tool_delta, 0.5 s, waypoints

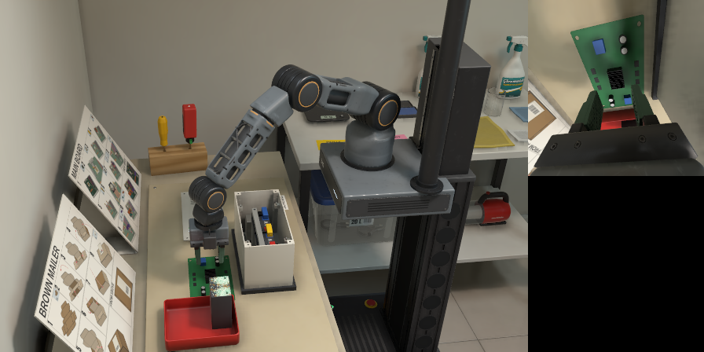R -121 1032 1293, 0 100 0, 99 0 14, 46. Base. Camera 1920, 1 52 85, 100 -2 0

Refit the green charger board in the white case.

R501500560501500500500 B500500500
